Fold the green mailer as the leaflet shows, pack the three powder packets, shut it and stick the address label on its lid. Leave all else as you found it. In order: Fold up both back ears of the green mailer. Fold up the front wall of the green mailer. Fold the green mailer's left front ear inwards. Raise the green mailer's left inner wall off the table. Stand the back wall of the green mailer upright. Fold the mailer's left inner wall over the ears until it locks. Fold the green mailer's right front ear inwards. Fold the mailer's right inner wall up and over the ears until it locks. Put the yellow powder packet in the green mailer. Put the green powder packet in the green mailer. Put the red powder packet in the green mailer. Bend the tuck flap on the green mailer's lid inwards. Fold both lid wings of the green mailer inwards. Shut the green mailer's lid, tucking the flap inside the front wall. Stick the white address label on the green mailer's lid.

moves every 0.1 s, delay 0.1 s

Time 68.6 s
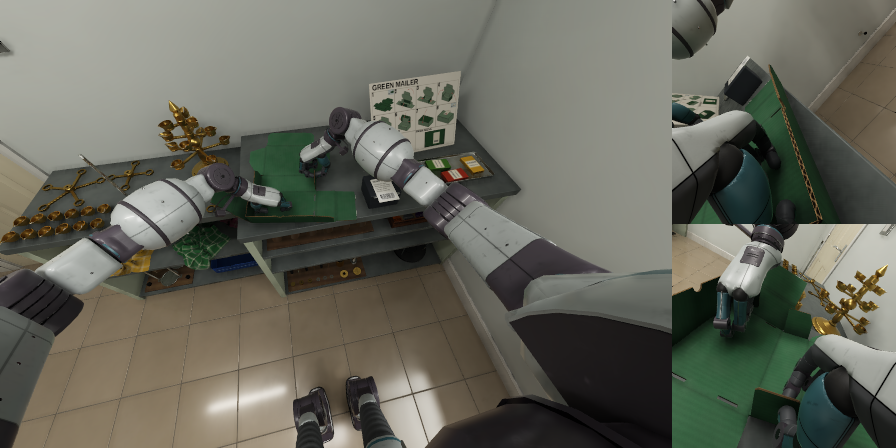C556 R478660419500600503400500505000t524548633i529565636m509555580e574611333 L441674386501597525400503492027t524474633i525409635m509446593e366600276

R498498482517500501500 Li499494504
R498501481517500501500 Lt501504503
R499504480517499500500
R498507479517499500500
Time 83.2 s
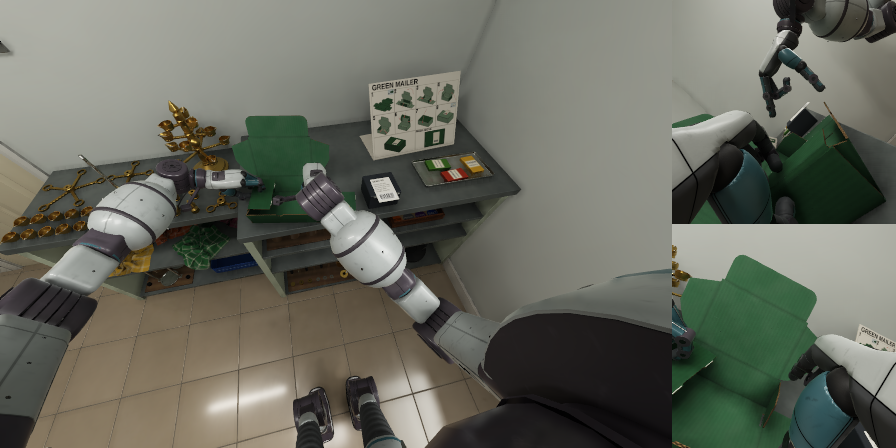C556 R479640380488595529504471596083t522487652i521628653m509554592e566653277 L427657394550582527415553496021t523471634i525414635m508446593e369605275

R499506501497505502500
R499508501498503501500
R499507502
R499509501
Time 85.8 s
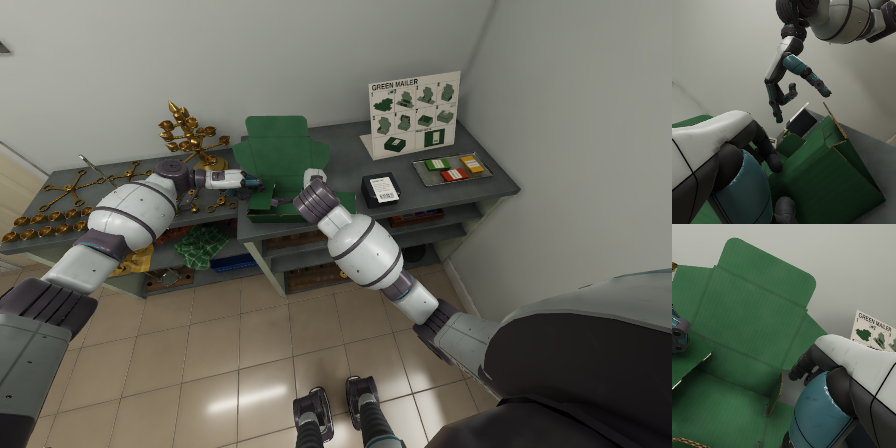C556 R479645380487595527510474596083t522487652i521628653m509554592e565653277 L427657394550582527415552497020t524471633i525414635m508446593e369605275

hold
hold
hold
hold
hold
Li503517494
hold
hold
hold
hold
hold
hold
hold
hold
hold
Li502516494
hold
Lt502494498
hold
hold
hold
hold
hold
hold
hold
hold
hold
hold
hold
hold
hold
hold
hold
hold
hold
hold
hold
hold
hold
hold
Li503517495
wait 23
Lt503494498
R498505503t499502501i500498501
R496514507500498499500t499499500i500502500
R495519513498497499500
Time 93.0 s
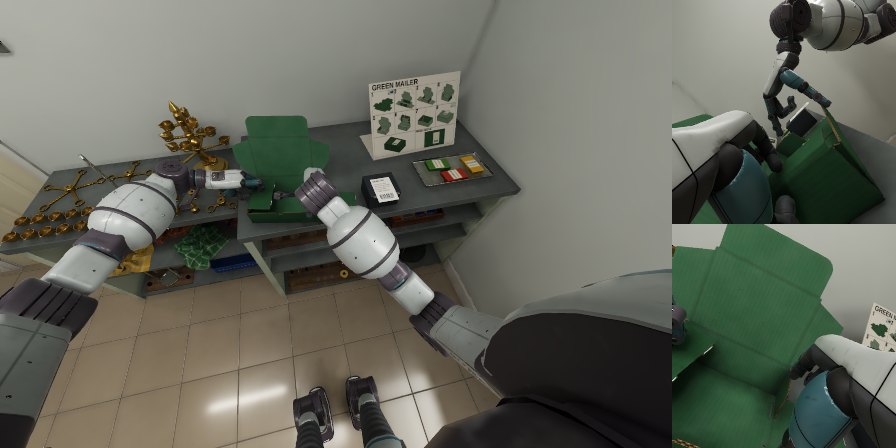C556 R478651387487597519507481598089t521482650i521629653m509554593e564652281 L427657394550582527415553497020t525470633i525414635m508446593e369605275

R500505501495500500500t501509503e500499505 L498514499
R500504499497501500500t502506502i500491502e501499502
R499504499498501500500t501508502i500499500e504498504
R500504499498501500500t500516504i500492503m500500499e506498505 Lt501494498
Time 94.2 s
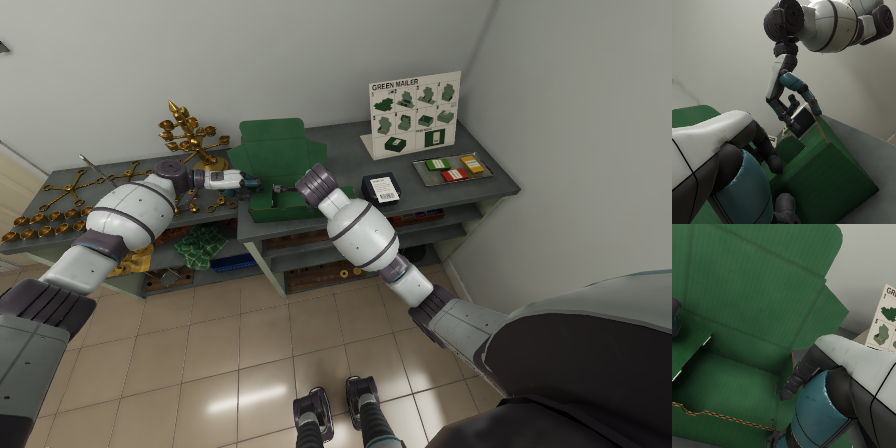C556 R479654384487599509509492599029t520523655i523592658m509554584e564650285 L426657394549583527415552496016t526468633i526417635m508446593e369605274

Rt502468497m500500508
Rt501471497 Li502510497
Rt501491499m500501506 Lt498497500
R500499501498499500500t500502501 Li501509498
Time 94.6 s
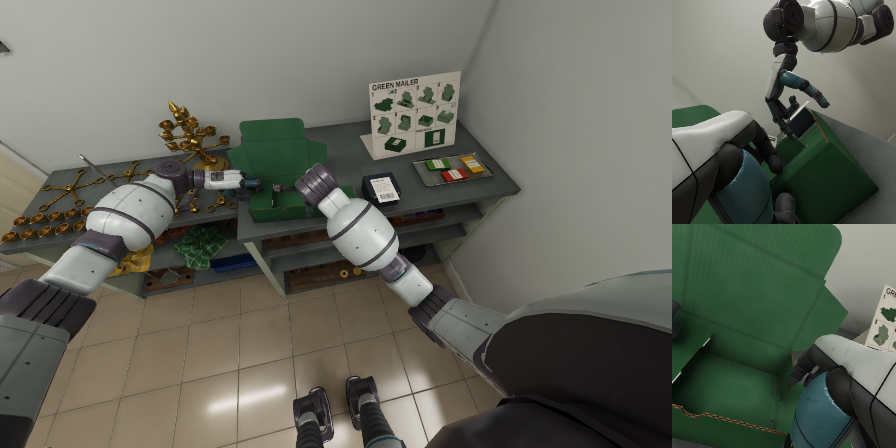C556 R479653385487599509510492599072t522493652i521618655m509554591e564650285 L426657394549583527415552496016t525468633i526417635m508446593e369605274

R501496502497498500500t500504501 Lt498498500
Li501508498
Lt498499500
Li501507498
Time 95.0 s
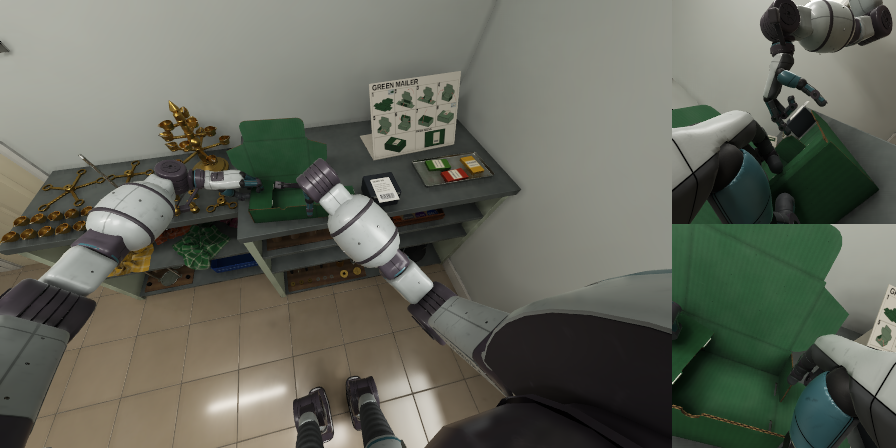C556 R479652385487599506508495600069t522497653i521619654m509554593e563649286 L426657394549583527415552496016t525468633i526417635m508446593e369605274

L500501501500500500500
Lt498500501i501507499
Li501505499
Lt499500500
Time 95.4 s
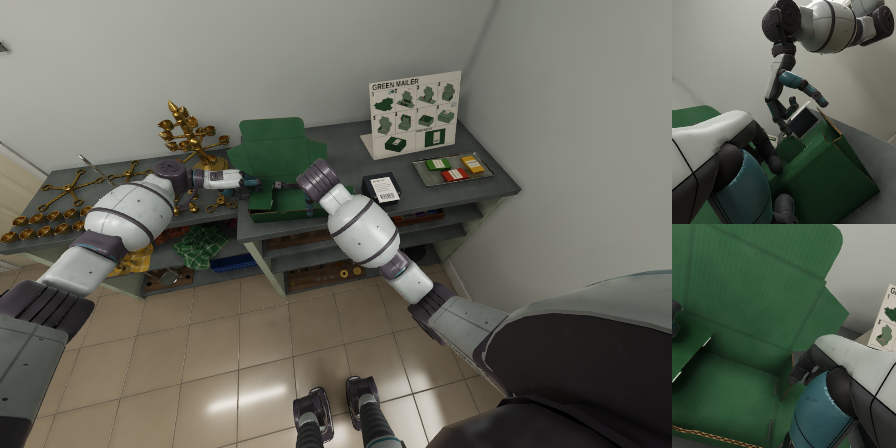C556 R479652384487599506508495600069t522497653i521619654m509554593e564649286 L426657393549583527415552495016t524468634i526419634m508446593e369605273

Li500502499
Li500501500
R501499500498498500500 Li499500500
R503495501496497500500 Lt500500499i500499500
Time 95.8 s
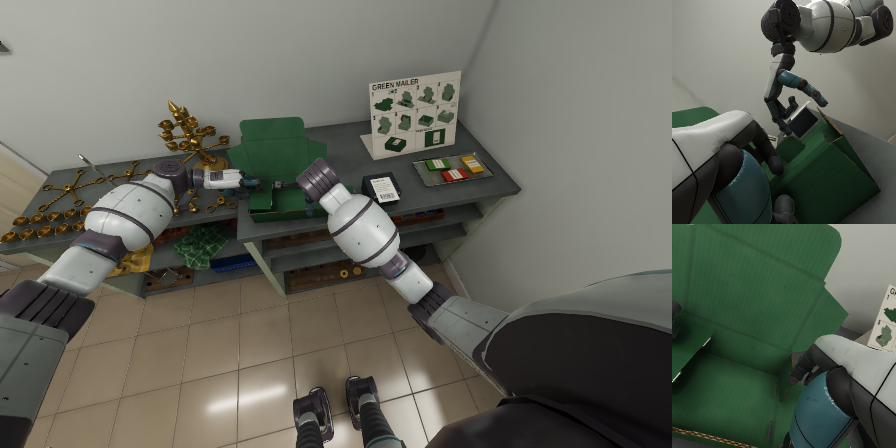C556 R479652384487599506508495600069t522497653i521619654m509554593e564649286 L426657394549583528415552495016t523469634i526419634m508446593e369605273

R503493507497498500500 Li499498500
R501495513498500500500 Li499497501
R499500513495500500500
R498505511491500501500e496491519 Lt501501500i499497501
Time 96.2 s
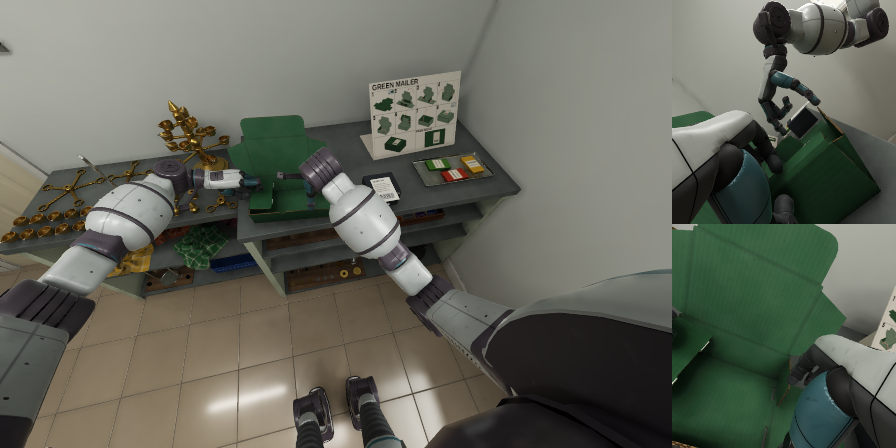C556 R480649388486599501505499600069t522497653i521619654m509554593e563647290 L426657394549583528415552496017t523468633i526417634m508446593e369605273

R499508505491501501500e501492515 Li499498501
R502508500e502497504
R501512495499500500500
R501513494501499499500i501504500
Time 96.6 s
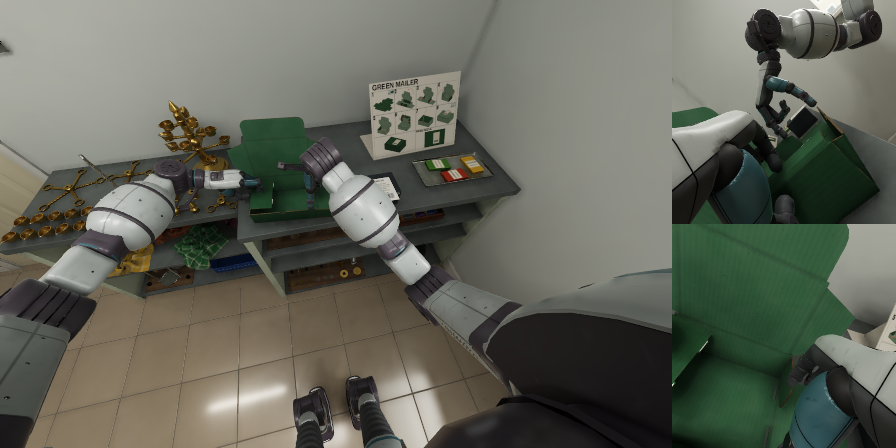C556 R479650389485599494506507600068t522497653i521616655m509554593e562645296 L426657394549583528415552496019t524469633i525414635m508446593e369605274

R500513495503500499500
R500513497505500500500i501506499
R500512498504500500500i501507499 Li500500501
Ri501507499
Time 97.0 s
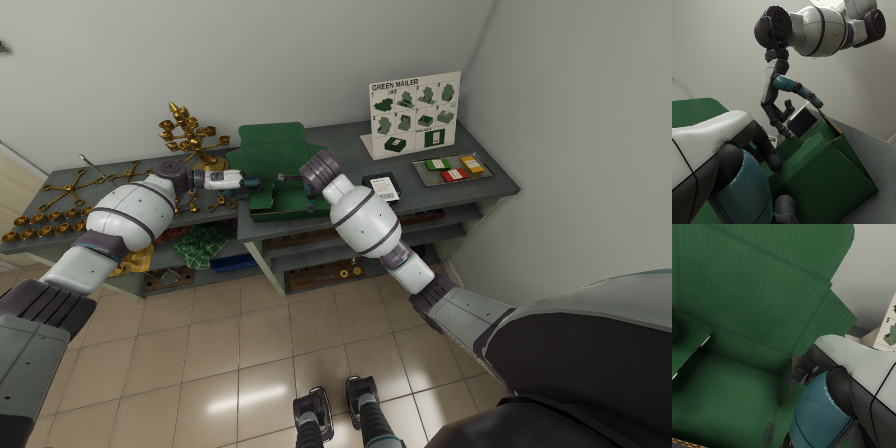C556 R479653387486599502506499600069t522495653i521615655m509554593e565647292 L426657394549583528415552496019t524469633i525414635m508446593e369605274

Rt500502500i501507499
R500506502
Ri501505499
Li500501500
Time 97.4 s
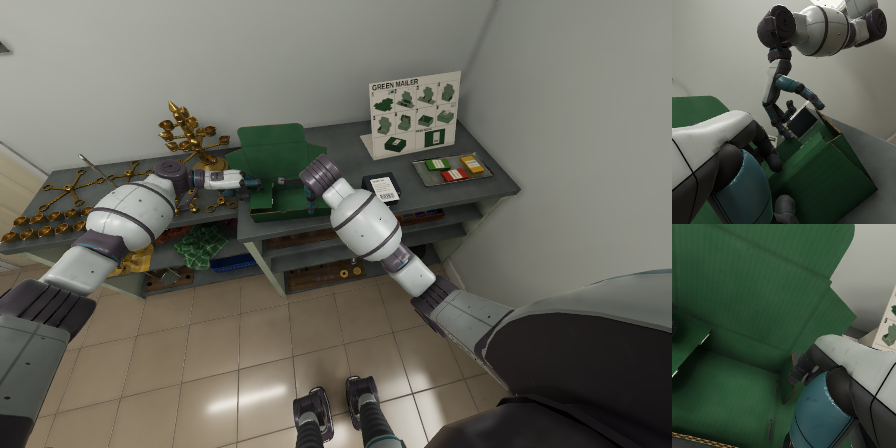C556 R480653387486599503506498600069t522497653i521620655m509554593e566647290 L426657394549583527415552496020t524469633i525414636m508446593e369605274

Ri501502499
Ri500497500
Li500501499
Ri499497501
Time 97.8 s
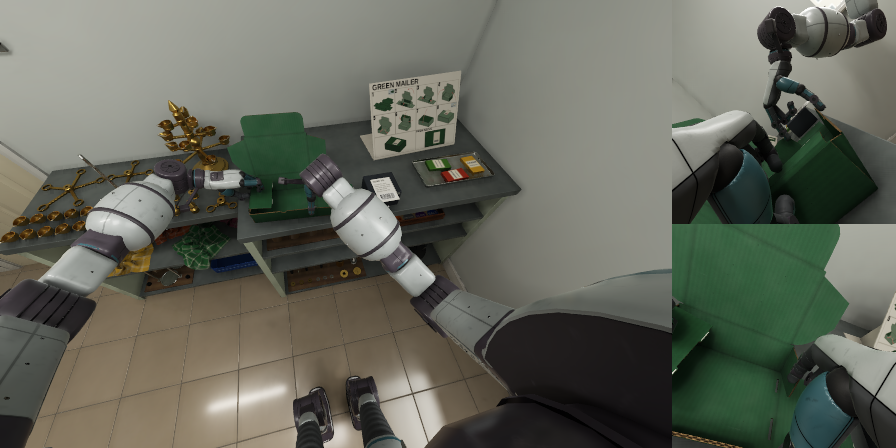C556 R480654387486599502506499600070t522497653i522621654m509554593e565647290 L426657394549583527415552496019t524469633i525414636m508446593e369605273

hold
hold
R496503501500493500500
R493505503500488500500 Lt500500501i500502500
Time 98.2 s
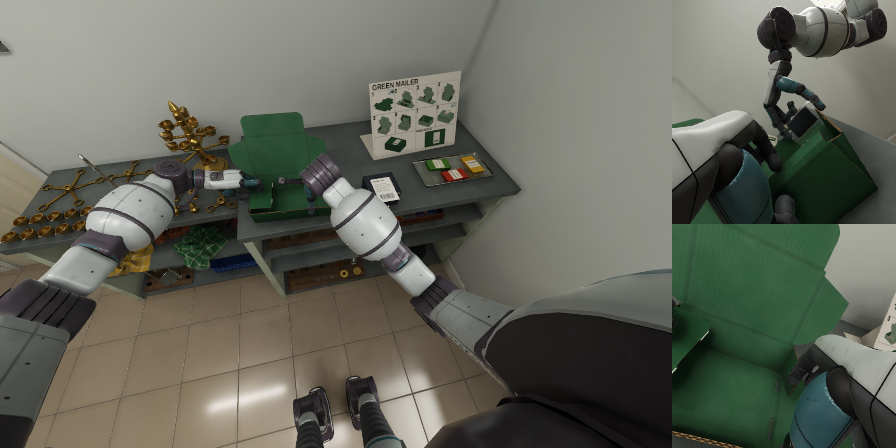C556 R479654387486599501505499600069t522497653i521619655m509554593e565647290 L426657394549583527415552496020t524469633i525414635m508446593e369605274

R493505506500488500500
R494503508500491500500
R495502509500493501500
R496502508499495501500t500501501
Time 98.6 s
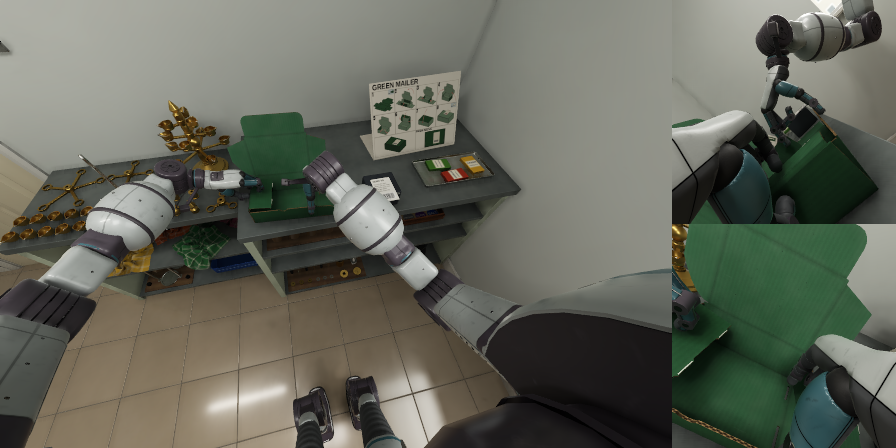C556 R476656390487599499489499599070t521497653i521619655m509554593e568645293 L426657394549583527415552496020t524470634i525414635m508446593e369605274

R498501506500497500500 Lt500499500
hold
hold
Rt500502500
